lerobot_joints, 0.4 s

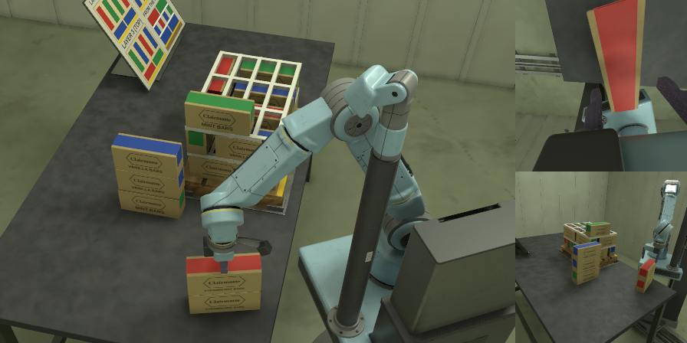R joints -80 23 9 113 -19 53 1, 80 444 917, 0 -1 -100, 97 -22 1, 72. Torso joints 438. Base. Camera -735 663 2072, 66 -24 -71, -31 -95 3
{"j1.pos": -80.1, "j2.pos": 22.5, "j3.pos": 9.4, "j4.pos": 112.7, "j5.pos": -19.3, "j6.pos": 53.4, "j7.pos": 1.4, "grip.pos": 100, "t1.pos": 438.3, "forward.pos": 0.0, "left.pos": 0.0, "turn_left.pos": 0.0}

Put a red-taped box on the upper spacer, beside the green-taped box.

{"j1.pos": -80.5, "j2.pos": 25.9, "j3.pos": 8.9, "j4.pos": 114.8, "j5.pos": -18.5, "j6.pos": 46.9, "j7.pos": 4.6, "grip.pos": 100, "t1.pos": 438.3, "forward.pos": 0.0, "left.pos": 0.0, "turn_left.pos": 0.0}
